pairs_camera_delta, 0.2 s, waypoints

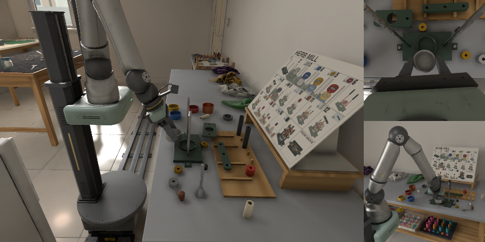R -30 42 717, 47 76 45, 8 47 -88, 57. Base. Camera 1240, 3 -88 -47

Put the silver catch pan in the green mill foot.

position x=+50 y=+14 z=+1 rotation rx=-0.1 ry=+3.3 rz=+2.0 grip=-10 | base forward=+0 left=+0 turn_left=+0.0
